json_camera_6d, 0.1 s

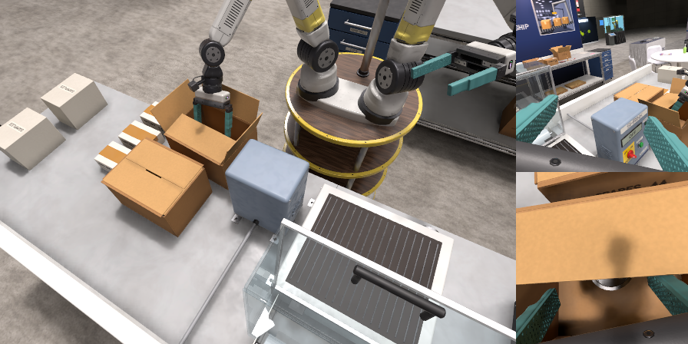R -160 -146 1053, -6 85 52, -90 -27 34, 110. L 396 -207 667, -93 37 1, -22 -55 80, 110. Camera 928, -4 -56 -83
{"right": {"position": [-0.160, -0.146, 1.053], "rotation": [-0.434, 0.444, -0.784, -0.899, -0.274, 0.342], "gripper": 0.110}, "left": {"position": [0.396, -0.207, 0.667], "rotation": [-0.303, -0.745, -0.595, -0.218, -0.553, 0.804], "gripper": 0.110}}

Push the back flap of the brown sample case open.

{"right": {"position": [-0.165, -0.158, 1.027], "rotation": [-0.415, 0.382, -0.826, -0.905, -0.268, 0.331], "gripper": 0.110}, "left": {"position": [0.396, -0.207, 0.667], "rotation": [-0.303, -0.745, -0.594, -0.218, -0.553, 0.804], "gripper": 0.110}}
